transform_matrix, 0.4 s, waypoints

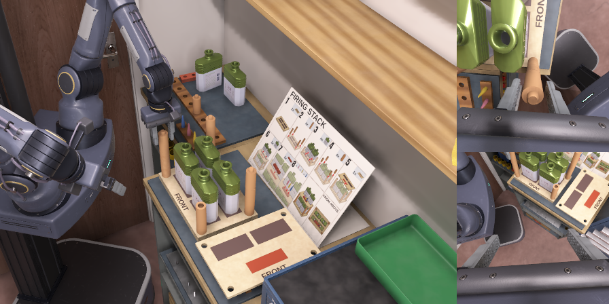R 350 -340 439, 10 54 -84, 98 -18 0, 110. L 351 104 193, 0 0 -100, -77 -63 0, 40. Base. Camera 789 -1114 1300, -14 73 -67, 98 20 1
right matrix: 0.152 0.983 0.103 0.350 0.824 -0.184 0.536 -0.340 0.545 0.004 -0.838 0.439; gripper: 0.110
left matrix: 0.634 -0.774 -0.001 0.351 -0.774 -0.634 0.001 0.104 -0.002 0.000 -1.000 0.193; gripper: 0.040
base: 0.000 0.000 0.000

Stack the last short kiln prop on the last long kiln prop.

right matrix: 0.167 0.980 0.110 0.349 0.826 -0.200 0.527 -0.340 0.539 0.003 -0.842 0.439
left matrix: 0.633 -0.774 0.003 0.352 -0.774 -0.633 0.002 0.138 0.000 -0.004 -1.000 0.255
base: 0.000 0.000 -0.001
